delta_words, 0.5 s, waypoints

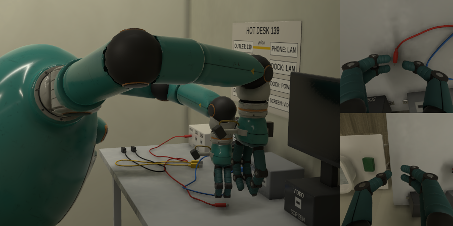R 166 317 985, -1 100 0, -30 0 95, 19, tips 0 -18 145, 12 17 147, -12 17 147. L 136 439 1274, -1 100 -1, -5 1 100, 22, tips 0 20 129, 12 -19 131, -12 -19 131. Base. Camera 471, 0 17 99, 100 0 0

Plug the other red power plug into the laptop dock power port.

R right 0 open 1t500500500i500500500m500500500 L left 9 down 34 near 1 cw 3 close 1t500500500i500500500m500500500
